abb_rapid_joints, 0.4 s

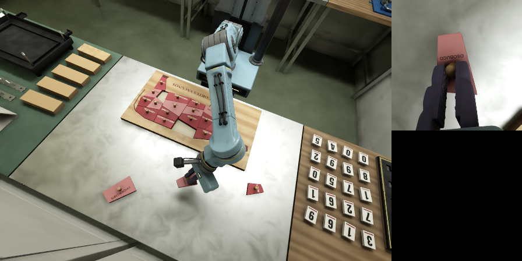R joints -1 60 35 52 -86 80 -120, 794 97 86, 39 -35 -85, -68 -73 -1, 10. Torso joints 414. Base. Camera 960 121 697, -48 -10 -87, -38 92 10
MoveAbsJ [-1.0,60.1,34.6,52.0,-85.9,79.7,-120.1], vmax, fine, tool0;
g_MoveTo 10.1;
Set_torso [413.8];
Set_base [0.0,0.0,0.0];

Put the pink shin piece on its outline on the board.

MoveAbsJ [-2.7,52.2,30.4,65.2,-85.4,99.7,-91.2], vmax, fine, tool0;
g_MoveTo 0.5;
Set_base [0.0,-0.2,0.0];
